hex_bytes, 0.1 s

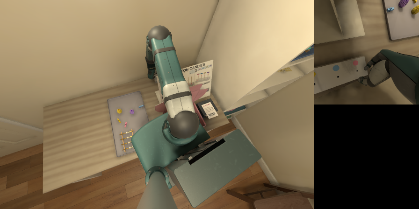R -14 889 679, 35 76 55, -51 65 -57, 14, tips 15 25 124, 15 66 125, 6 44 74. Base. Head -30 66. Camera 944, 0 91 41, 100 0 0

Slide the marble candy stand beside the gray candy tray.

7F47DC7D2800800800BB0800800800800800800800800800800800800800800
